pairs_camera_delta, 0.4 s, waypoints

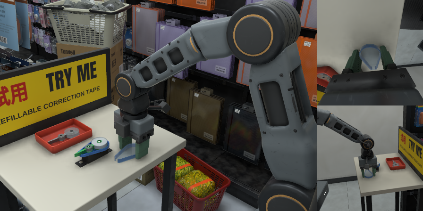R -67 113 849, -4 89 45, 74 33 -58, 51. Base. Camera 497, 4 -89 -45

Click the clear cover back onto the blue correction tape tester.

position x=-5 y=-53 z=-28 grip=-11 | base forward=+0 left=+0 turn_left=+0.0
